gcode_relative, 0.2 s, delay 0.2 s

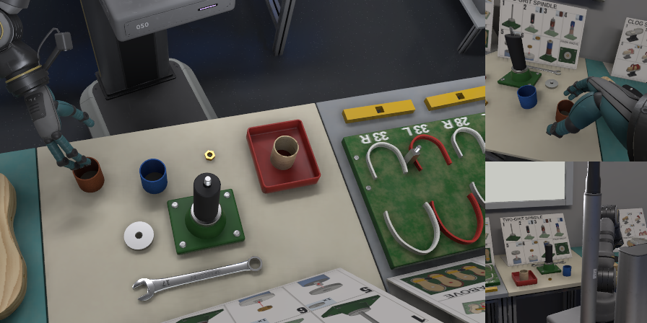R 472 -244 89, 24 52 -82, 90 -43 0, 63, tips 12 1 104, 18 77 106, 3 77 105. Camera 941 -248 824, -39 27 -88, 43 90 9

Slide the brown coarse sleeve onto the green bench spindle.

G91 G1 X6.7 Y-5.0 Z-14.7 A0.0 B0.0 C0.0 S54.9
M100 (thumb) 0.0 5.3 0.0
M100 (index) 0.0 -4.1 0.0
M100 (middle) 1.0 -5.2 0.0
